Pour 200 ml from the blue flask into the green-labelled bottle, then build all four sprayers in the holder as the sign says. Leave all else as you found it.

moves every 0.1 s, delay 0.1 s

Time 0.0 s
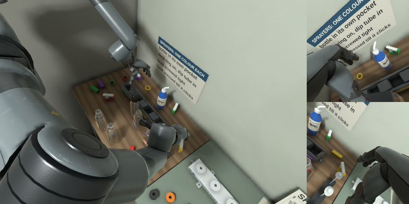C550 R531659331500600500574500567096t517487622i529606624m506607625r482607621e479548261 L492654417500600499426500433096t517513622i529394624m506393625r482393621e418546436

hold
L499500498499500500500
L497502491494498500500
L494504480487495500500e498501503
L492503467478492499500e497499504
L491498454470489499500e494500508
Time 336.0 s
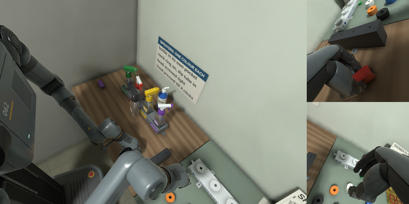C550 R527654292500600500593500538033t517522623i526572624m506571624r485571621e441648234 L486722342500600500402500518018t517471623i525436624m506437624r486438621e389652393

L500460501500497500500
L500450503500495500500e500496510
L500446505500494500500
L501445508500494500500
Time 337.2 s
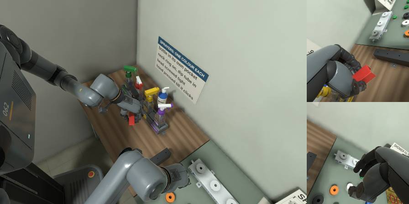C550 R527654292500600500593500538033t517522623i526572624m506571624r485571621e441648234 L487663361500600500400500496018t517471623i525436624m506437624r486438621e391647405

L502482553500494501500
L503489555500494500500
L503495556501494500500
L502498556501494500500
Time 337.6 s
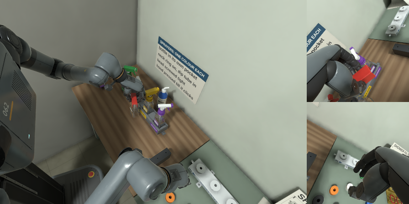C550 R527654292500600500593500538033t517522623i526572624m506571624r485571621e441648234 L488654383500600500401500487018t517471623i525436624m506437624r486438621e388643411

L502501555500494500500
L502502556500494500500
L502503556501494500500
L502505556501494500500
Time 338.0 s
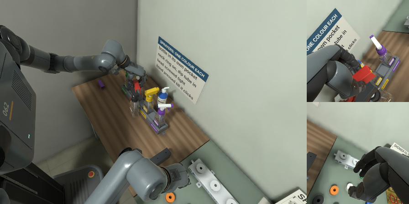C550 R527654292500600500593500538033t517522623i526572624m506571624r485571621e441648234 L489654407499600500402499478018t517471623i525436624m506437624r486438621e383639416

L502508555500494499500
L502513550500494499500
L501519532501495500500
L501521514
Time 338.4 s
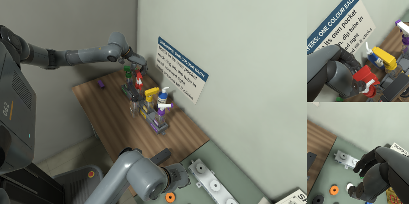C550 R527654292500600500593500538033t517522623i526572624m506571624r485571621e441648234 L490658430499600500405500470018t517471623i525436624m506437624r486438621e381636419

L500514502
L500504499
L500500499
L500500500
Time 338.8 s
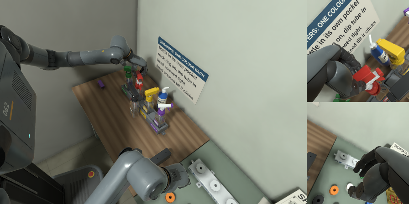C550 R527654292500600500593500538033t517522623i526572624m506571624r485571621e441648234 L490664434499600501405500468018t517471623i525436624m506437624r486438621e381637418

hold
L501501501499502501500
L501502501499503502500
L501504501499502502500
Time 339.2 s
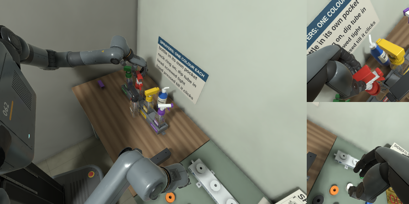C550 R527654292500600500593500538033t517522623i526572624m506571624r485571621e441648234 L490664434499600500405499469018t517471623i525436624m506437624r486438621e381637419

L500505500
L500506499
L500506500
L500506500
